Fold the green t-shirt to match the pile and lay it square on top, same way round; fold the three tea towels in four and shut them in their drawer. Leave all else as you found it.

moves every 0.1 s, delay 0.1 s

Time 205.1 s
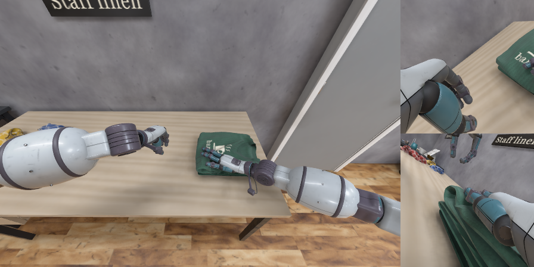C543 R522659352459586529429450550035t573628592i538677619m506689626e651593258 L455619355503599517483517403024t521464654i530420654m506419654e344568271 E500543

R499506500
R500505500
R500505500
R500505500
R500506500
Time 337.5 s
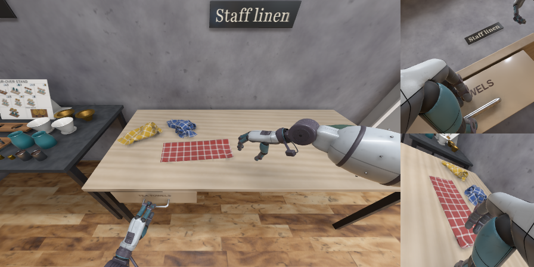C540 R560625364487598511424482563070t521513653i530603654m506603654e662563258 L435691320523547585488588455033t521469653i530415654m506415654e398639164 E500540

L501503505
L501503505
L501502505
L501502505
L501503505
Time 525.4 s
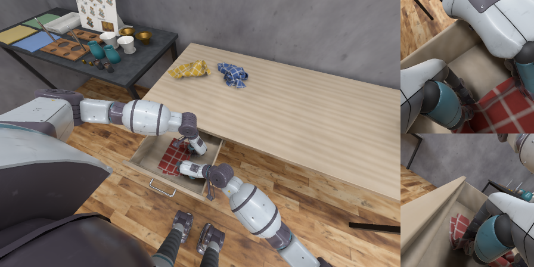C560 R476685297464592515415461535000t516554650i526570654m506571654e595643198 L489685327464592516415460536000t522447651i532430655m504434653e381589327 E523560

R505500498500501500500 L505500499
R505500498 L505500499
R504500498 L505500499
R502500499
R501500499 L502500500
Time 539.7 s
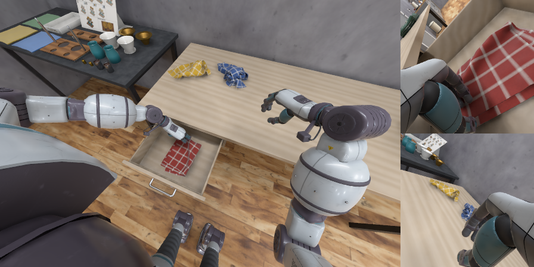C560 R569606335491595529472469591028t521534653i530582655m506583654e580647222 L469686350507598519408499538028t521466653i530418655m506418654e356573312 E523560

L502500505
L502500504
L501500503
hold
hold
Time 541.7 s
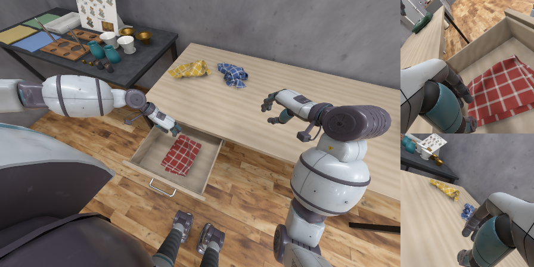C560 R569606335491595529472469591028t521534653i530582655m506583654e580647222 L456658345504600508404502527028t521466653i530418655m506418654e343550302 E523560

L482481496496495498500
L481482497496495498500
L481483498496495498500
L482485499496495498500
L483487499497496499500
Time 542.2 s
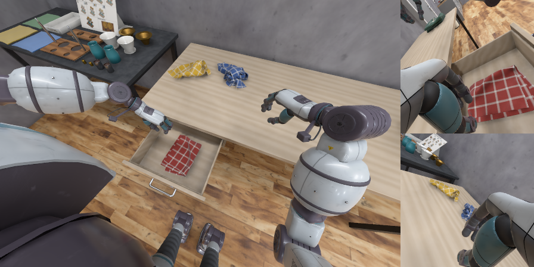C560 R569606335491595529472469591028t521534653i530582655m506583654e580647222 L446648343507600502402507518028t521466653i530418655m506418654e337538294 E523560

L487490499497497499500
L491493499
hold
hold
hold
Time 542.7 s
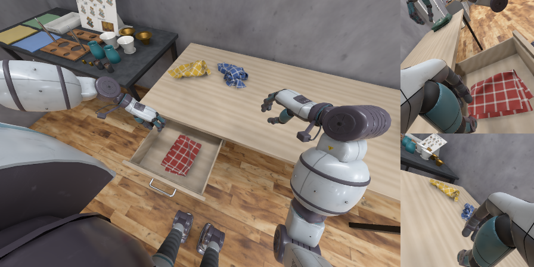C560 R569606335491595529472469591028t521534653i530582655m506583654e580647222 L441644342509600499401509514028t521466653i530418655m506418654e336534291 E523560

hold
E498498
E489482
E473454
E457425
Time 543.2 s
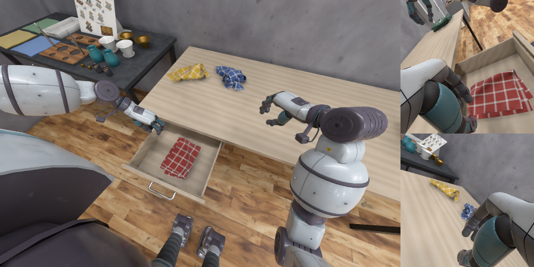C556 R565608337489595529469469590028t521534653i530582655m506583654e580648224 L437645339509600499401509510028t521466653i530418655m506418654e334535283 E521556

E449412
E454422
E470449
hold
hold
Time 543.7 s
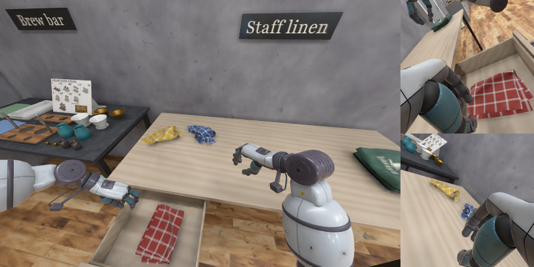C536 R542615343484595526451469582028t521534653i530582655m506583654e580655236 L417652320509600501401509490028t521466653i530418655m506418654e327542244 E509536

hold
hold
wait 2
B502500500
B511500500
L500500501 B525500500
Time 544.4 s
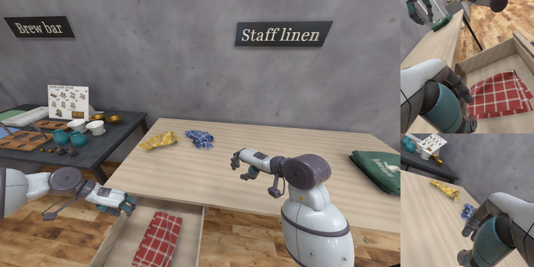C535 R542614344484595526450469581028t521534653i530582655m506583654e580656238 L416652320509600502401509489028t521466653i530418655m506418654e327543244 E509535

B535500500
B536500500
B525500500
hold
hold
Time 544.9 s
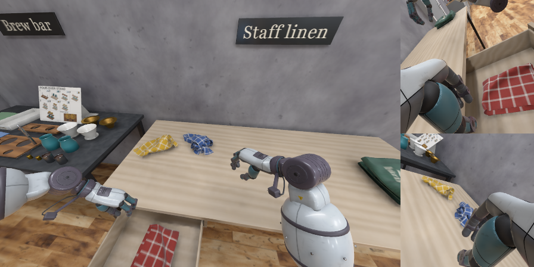C536 R541616343483595525450470582028t521534653i530582655m506583654e580655234 L416653318509600500401508489028t521466653i530418655m506418654e326542240 E509536

hold
hold
hold
hold
hold
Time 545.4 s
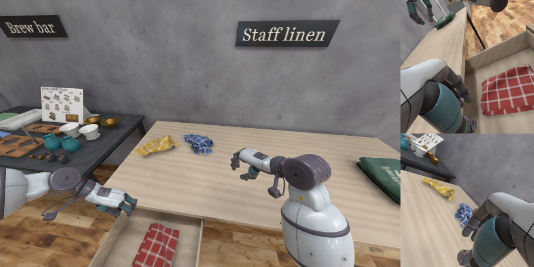C535 R542615343484595526451469581028t521534653i530582655m506583654e580655236 L416652319509600501401509489028t521466653i530418655m506418654e327543242 E509535

hold
hold
hold
R499502510499499500500t500497500i500503500m500503500 L499495502500499499500
R497504518499499499500t500495500i500505500m500505500 L498489503500497497500
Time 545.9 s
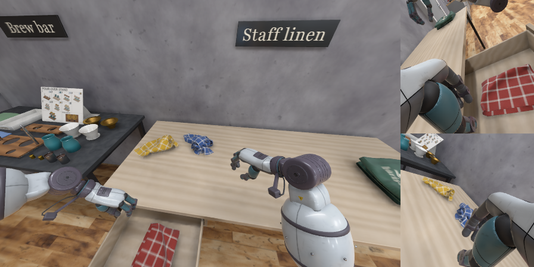C535 R541615345484595526450470581029t521533653i530583655m506583654e580655238 L416651319509600501401509488028t521466653i530418655m506418654e327542243 E509535

R496505526498499498500 L497483504501496496500
R495507533497498498500 L497480505501495495500
R494507539497497498500 L499477508501494494500
R493510541497498498500 L501478511501493493500
R492511542498498498500 L502479512501493493500
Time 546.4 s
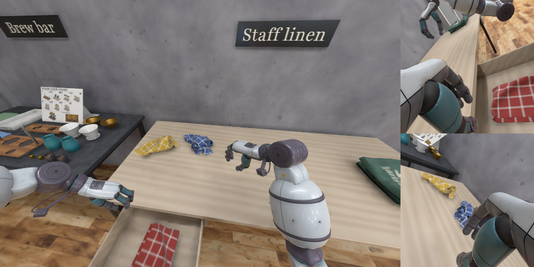C535 R538619363486597519446476581038t521529653i530587655m506588654e579650253 L416640323518598504404519479028t521466653i530418655m506418654e326536238 E509535

R492511541498497498500 L503481512501493493500
R491511541498497497500 L506483513502493494500
R491512542497498497500e500483530 L508484514503493494500
R491513542497498497500e514478530 L512485517503493494500
R492513543497498498500e512477530 L514485522503493494500
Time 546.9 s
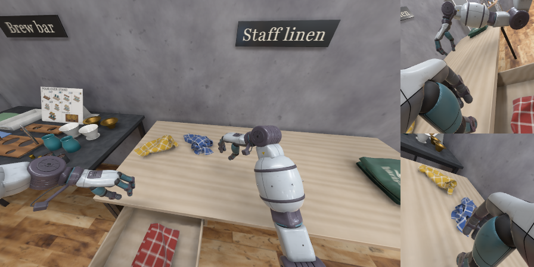C535 R534625385490599512441484579038t521529653i530587655m506588654e579641270 L420631331529595511410530468028t521466653i530418655m506418654e326535236 E509535

R493514543498498498500 L517486525503493494500
R491515542498497498500 L519487527503493494500
R489516540497497497500e503475530 L520489528503493494500
R488517539497498497500e503473529 L519490529503493495500
R489519537498498497500e492476527 L520492528503493495500
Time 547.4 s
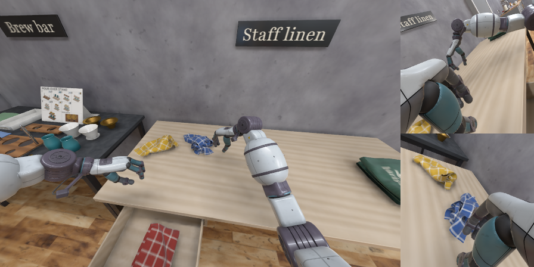C535 R529633407495600505436493577038t521529653i530587655m506588654e579627287 L430624345536591519419541458028t521466653i530418655m506418654e327542243 E509535

R487521535498497498500 L520495527503493494500
R484523531498498498500e485481522 L518498525503493495500
R483524528499500498500e492480520 L516499523503493497500
R485525523500500498500e491484516 L515499520502494498500
R488524519500500499500 L513499516502495498500
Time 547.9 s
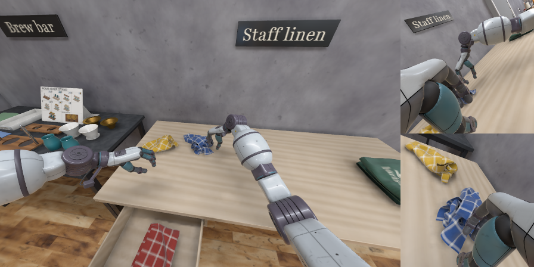C535 R521646423499600500434500575038t521529653i530587655m506588654e572616299 L440622359540588527428548451028t521466653i530418655m506418654e329550252 E509535

R490520513 L510500512
R492514509 L507500509501497499500
R496508505
hold
hold
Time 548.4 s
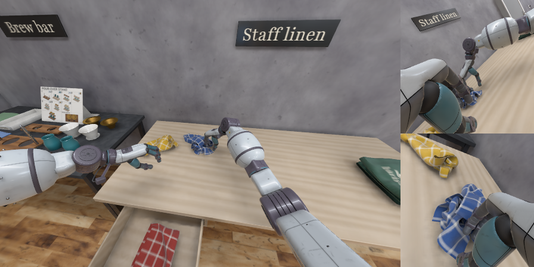C535 R517652427499600500434500575038t521529653i530587655m506588654e567614302 L443622363540587529431550448028t521466653i530418655m506418654e330553255 E509535

R500500499500500500500
hold
R499500500
hold
hold
hold
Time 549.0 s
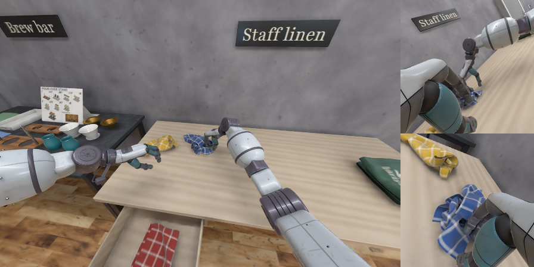C535 R517652427499600500434500575038t521529653i530587655m506588654e567614302 L443622363540587530431550448028t521466653i530418655m506418654e330553255 E509535

hold
R501502500
R501504500
R501506499
R501506499500500499500
R501508498
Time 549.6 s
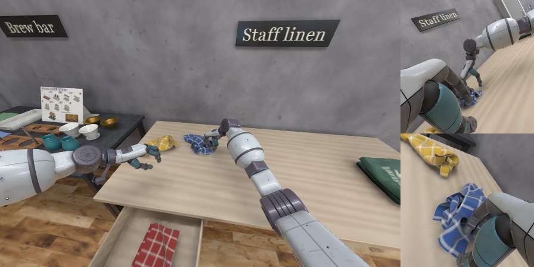C535 R518654427500600500434500575038t521529653i530587655m506588654e567615301 L443622363540587530431550448028t521466653i530418655m506418654e330553255 E509535

R501508498
R502508498
R502506499
R501506499
R500504500
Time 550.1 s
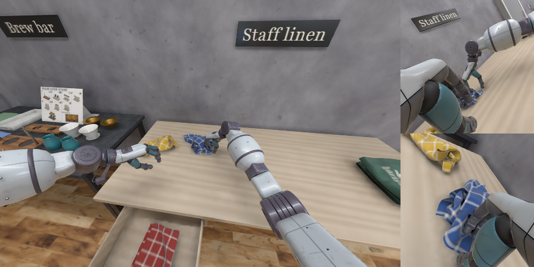C535 R518658426500600500434500575038t521529653i530587655m506588654e568616300 L443622363540587530431550448028t521466653i530418655m506418654e330553255 E509535

hold
R500500500
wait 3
R500501500
R500504500
R500506500
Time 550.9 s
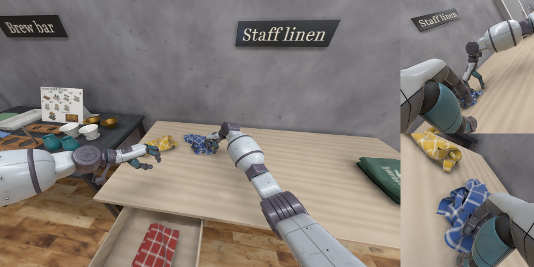C535 R518659426500600500434500575038t521529653i530587655m506588654e567616300 L443622363540587530431550448028t521466653i530418655m506418654e330553255 E509535

R500506500
Ri500501500
R501505500
hold
hold
Ri500502501
R501504500
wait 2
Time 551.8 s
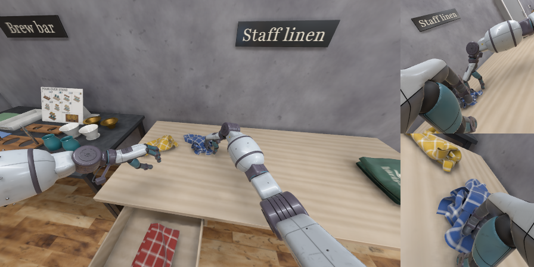C535 R518659426500600501433499575038t521529653i530586655m506588654e567616300 L443622363540587530431550448028t521466653i530418655m506418654e330553255 E509535

Ri499502501
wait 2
R501504500500501500500i500503500
R501504499502501501500
R501504499504500503500
R501504499504500504500
R502505499504500503500
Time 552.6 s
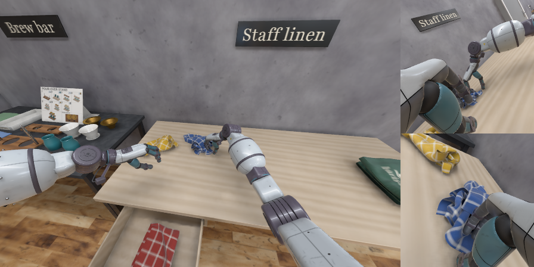C535 R518659426496600505434493575039t521529653i530589655m506588654e569620297 L443622363540587530431550448028t521466653i530418655m506418654e330553255 E509535

R501505500502500502500i500499500
hold
R500505500
Ri500499500
hold
hold
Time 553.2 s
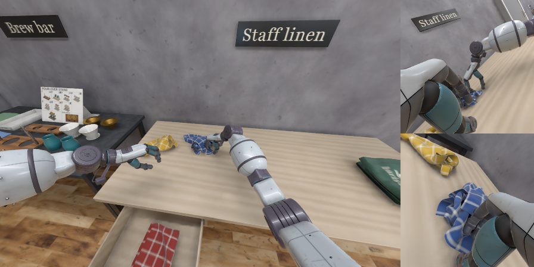C535 R519659426494600507434491575038t522529653i530587655m506588654e569620297 L443622363540587530431550448028t521466653i530418655m506418654e330553255 E509535

hold
R500505500499500499500
R499505501497500497500
R499504501497500497500
hold
R500503500t500502500i500497500m500498500
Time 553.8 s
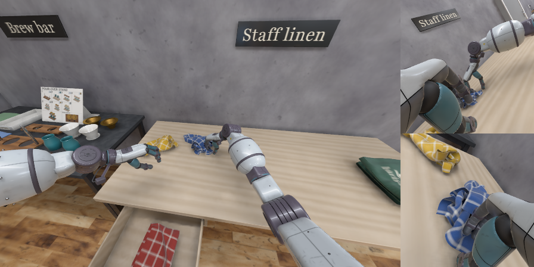C535 R518659426498600503434496575038t521529653i530587655m506588654e569618298 L443622363540587530431550448028t521466653i530418655m506418654e330553255 E509535

R500504501t500507499i500495499
Rt501517497i500489498m500495499
R499504501t502529492i500482495m500491498
R499503501t503526491i500483495m500490497
R499502501t503526489i500482493m500489496
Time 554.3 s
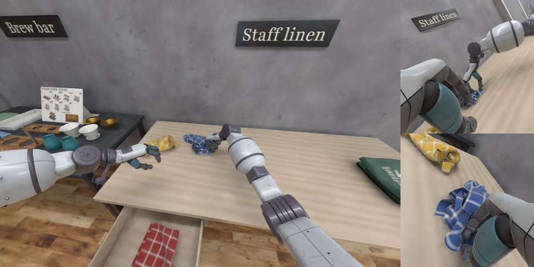C535 R518660426498600504434496575001t523553647i530571651m506578652e568618298 L443622363540587530431550448028t521466653i530418655m506418654e330553255 E509535

R499502501i500485495m500491498
R499502501t502514495
R499502501t503514494i499485494m500495499
R498504501t503514495i499484495m500496500
R498504502t504516493i499482493m501495499
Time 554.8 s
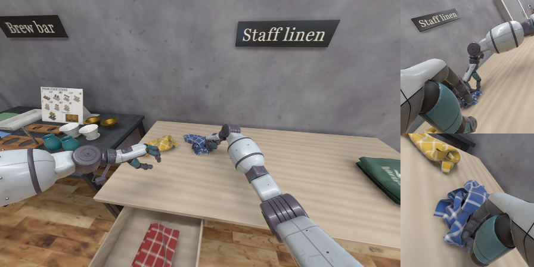C535 R517660427497600504434495575000t521559646i530569652m506568650e567618299 L443622363540587530431550448028t521466653i530418655m506418654e330553255 E509535

hold
R498504501t504519491i498481492m500495499
R498504501
R498504501t504520491i497481492
R498504501t504521490i498480491m501495498
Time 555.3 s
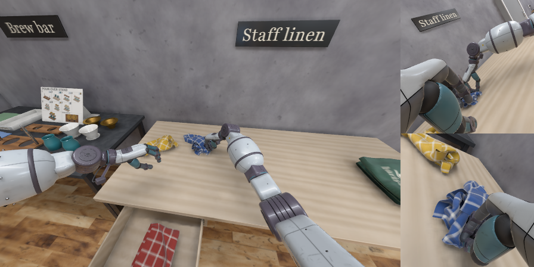C535 R517660428497600504434495575000t521558647i530568653m506565651e567617300 L443622363540587530431550448028t521466653i530418655m506418654e330553255 E509535

Rt505522490i499479491
Rm500494498
R500502501t504518491i493488495m500493497
R500502500m500492497
Rt504516492i494490495m501492497
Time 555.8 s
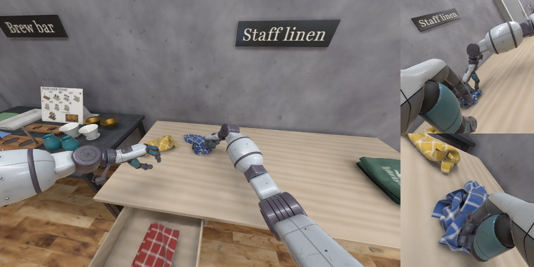C535 R517660428497600504434496575000t521566645i533559651m505566652e566617300 L443622363540587530431550448028t521466653i530418655m506418654e330553255 E509535

R500503501i496487494
Ri497485493m502491496
Rt508517491
Ri500485492m502489496
Rm501489495
